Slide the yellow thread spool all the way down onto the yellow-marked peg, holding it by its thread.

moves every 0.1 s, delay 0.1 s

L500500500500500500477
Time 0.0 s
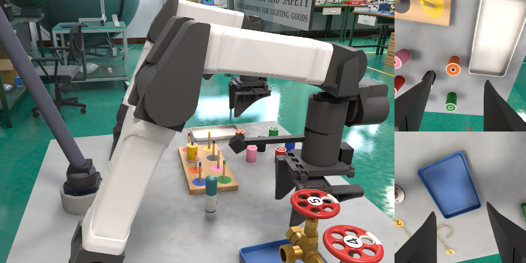C523 R536590371499600501490499599075 L527592498500600498490502599075

L498499494500500497500
L495497485499501492500
L486495476500503487500
L474490468502505483500
L467486463502506480500
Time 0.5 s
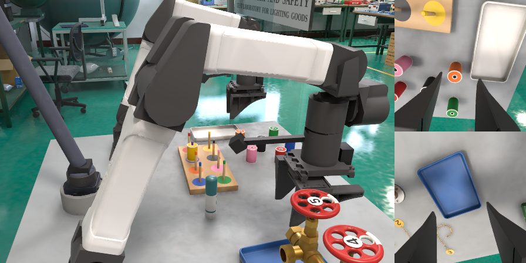C523 R536590371499600501490498599075 L524594496501600498491502600052

L462488461502506480500
L460494462502504482500
L460499462502503484500
L460502461502503485500
L460503461501503484500
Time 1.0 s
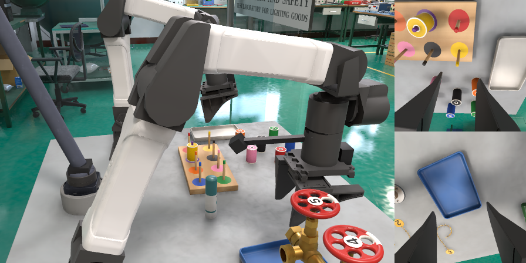C523 R536590371499600501490498599075 L505590480519598497505502600052

L463504464501503485500
L467505469500503486500
L475505477500501489500
L482506484500501492500
L490505490500500494500
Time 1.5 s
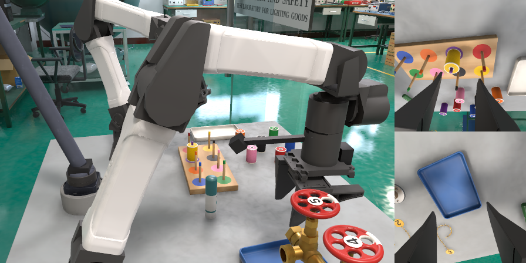C523 R536590371499600501490498599075 L489592466531595494517501599052

hold
L501502499
hold
hold
L511500495499499497500
L525500488497501497500
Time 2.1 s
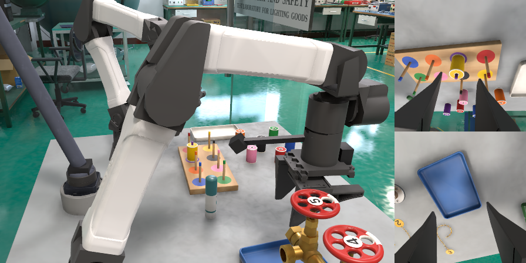C523 R536590371499600501490498599075 L487593465532594494517500598052

L537504484496501496500
L546509482496501496500
L542518485496500496500
L529529490497501498500
L516536495498501500500
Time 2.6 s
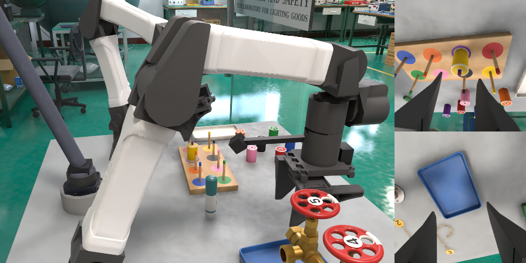C523 R536590371499600501490498599075 L495597463532595495516500599052

L506540499499501502500
L498538502500501504500
L497529501500501503500
L498519499
hold
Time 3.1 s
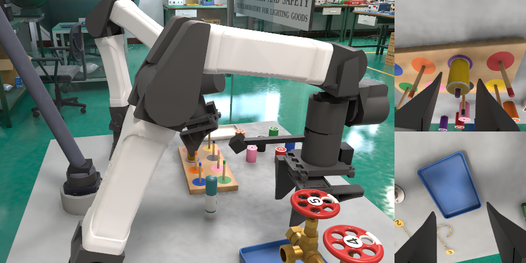C523 R536590371499600501490498599075 L497608463529595496515500599052

hold
L501506498499502501472
hold
hold
hold
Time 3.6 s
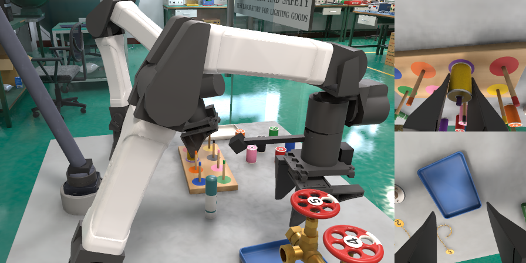C523 R536590371499600501490498599075 L497610463530595495515500599029

hold
L499505499500501501492
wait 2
L498491501
L497477503500500501500
L495465504501500501500
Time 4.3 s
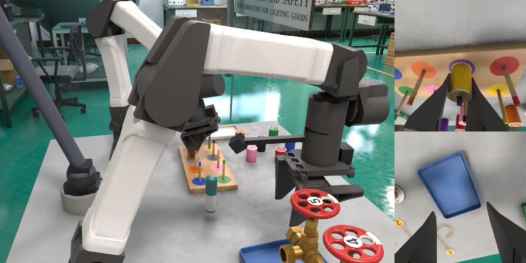C523 R536590371499600501490498599075 L497610463530595495516500599029

L496454503
L499449500499500498500
L503450500498500497500
L507456505497503495500
L513463512496505494500
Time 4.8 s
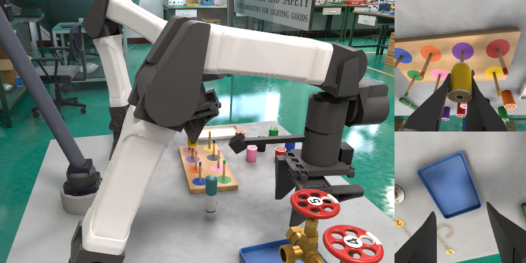C523 R536590371499600501490498599075 L498597462531595495516500599029

L520475525496506496500
L524487536499506500500
L525497539500505503500
L524503535501505504500
L522508524500504504500
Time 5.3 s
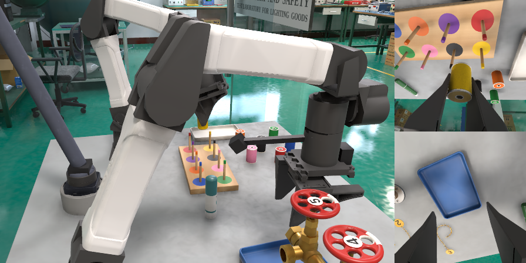C523 R536590371499600501490498599075 L505589472535593493514502599029

L520509515499503502500
L517505506
hold
L514497497
hold
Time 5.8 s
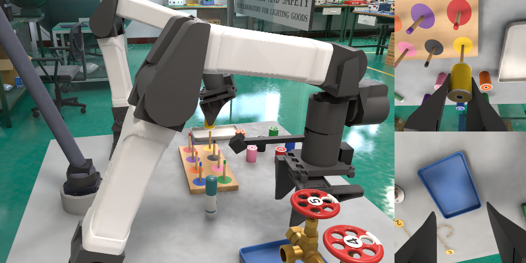C523 R536590371499600501490498599075 L510593480530595495515501599029

L512497497
L510503496498500499500
L508510495498499501500
L507515495498499504500
L505516495499499505500
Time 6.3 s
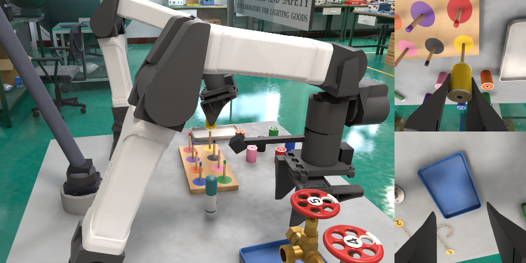C523 R536590371499600501490498599075 L510594479530595494515501599029

L504513496
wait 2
L499508500501499504500
L494508504503499506500
L493511504504499507500
L493513505504499509500
hold
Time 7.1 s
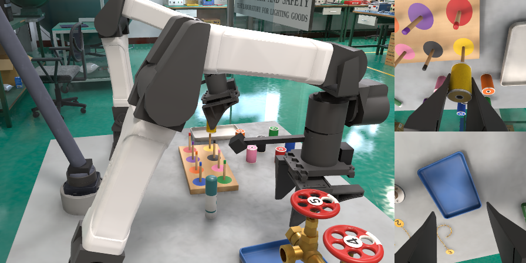C523 R536590371499600501490498599075 L511596479526596495515500599029

hold
L493508504503499506500
L493505504503500504500
L492508505503500506500
L492513505504499508500
L492514505
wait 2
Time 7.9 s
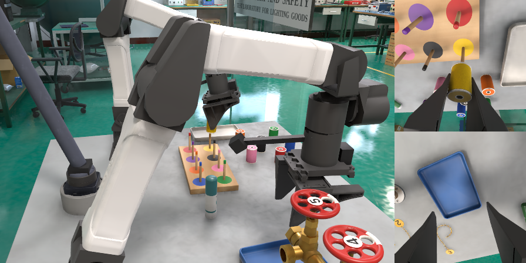C523 R536590371499600501490498599075 L511596479525597496516500599029

L492508505503499506500
L493505505503499505500
L493508505504500506500
L492512505504500508500
L492514505504500509500
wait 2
L492508505503500506500
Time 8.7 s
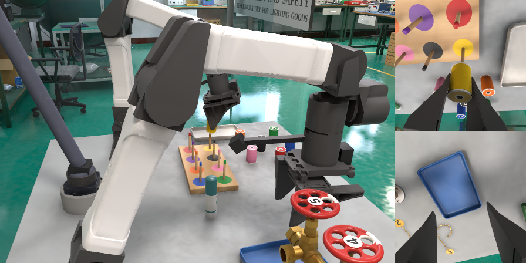C523 R536590371499600501490498599075 L511596479523597496516500599029

L493504505503500504500
L493508505504500506500
L492512505504500508500
L492513505
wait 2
L493506505503500505500
L494500505503500503500
L493505505503500505500
L492512505504500508500
L492514505504500509500
hold
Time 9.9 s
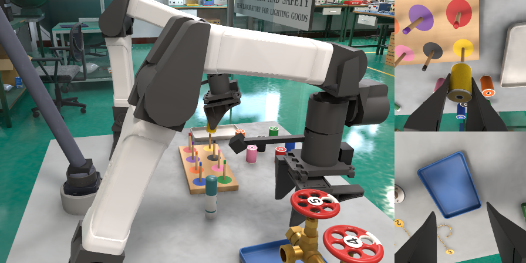C523 R536590371499600501490498599075 L511596479522597496516500599029

hold
L493506505503500505500
L494501504503500503500
L493506504503500505500
L492512504504500508500
L492514505
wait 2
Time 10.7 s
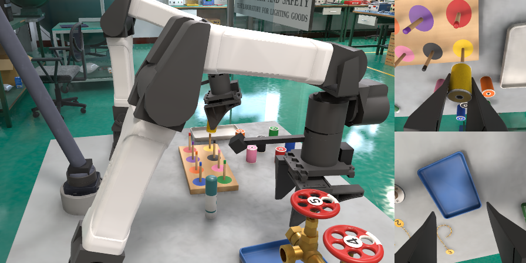C523 R536590371499600501490498599075 L511596479521598497516500599029

L497501504502499497500
L501491503500499488500
L500490503500499486500
L499491503
hold
hold
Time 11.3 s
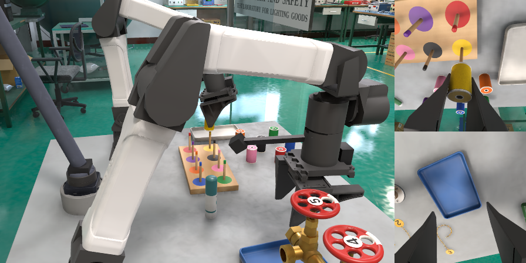C523 R536590371499600501490498599075 L509594480528596496515500599029

hold
L502500501501500497500
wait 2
L501504498499500501500
L501508495498501504500
L500512495498501506500
L500515495499501507500
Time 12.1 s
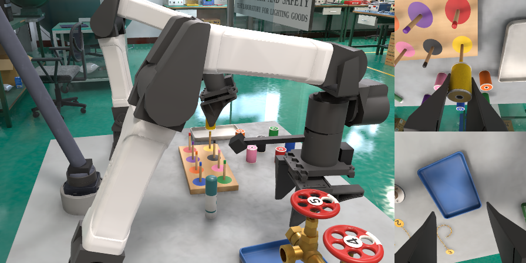C523 R536590371499600501490498599075 L510594480530595496515500599029

L500513495
hold
hold
hold
L505503496498500497500
L509505494498500493500
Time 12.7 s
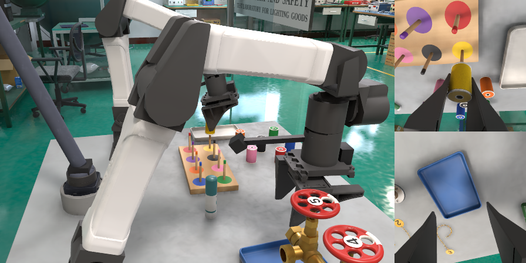C523 R536590371499600501490498599075 L510597479525597496516500599029

L510512493497500490500
L509522492496500489500
L506530492496500492500
L503535493497500496500
L500532494497500499500
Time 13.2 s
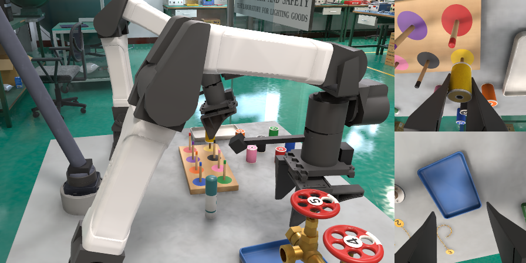C523 R536590371499600501490498599075 L510605479529596495516500599029

L497527495498500501500
L497521495
hold
hold
L498513496498500502523
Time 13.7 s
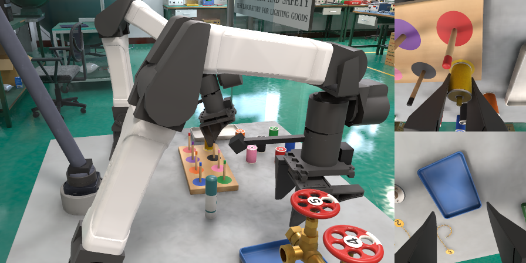C523 R536590371499600501490498599075 L509610479529596495516501599029

hold
hold
L499507495
L497495498499500501500
L493474502502499502500
L489453505
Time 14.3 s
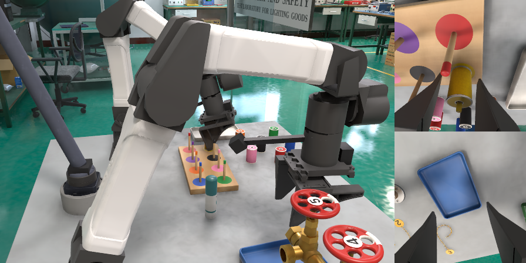C523 R536590371499600501490498599075 L509611479528596495516501599052

L486433506503499502500
L488425504502500498500
L487432503501500496500
L484451503501500497500
L483472503
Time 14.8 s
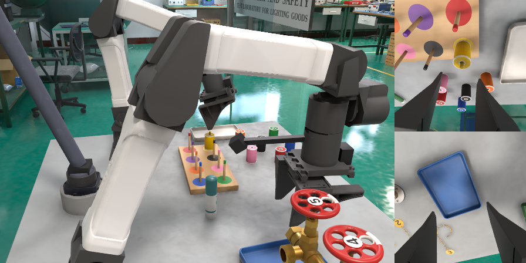C523 R536590371499600501490498599075 L509593479532595495516500599052

hold
L491492502
hold
hold
hold
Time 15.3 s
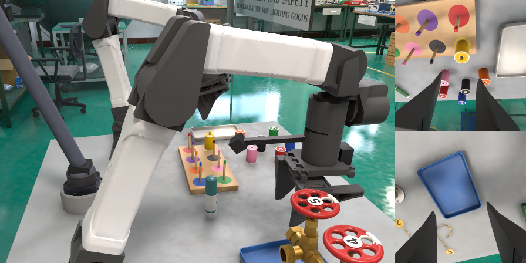C523 R536590371499600501490498599075 L505587480531595495517500599052

hold
hold
hold
hold
hold
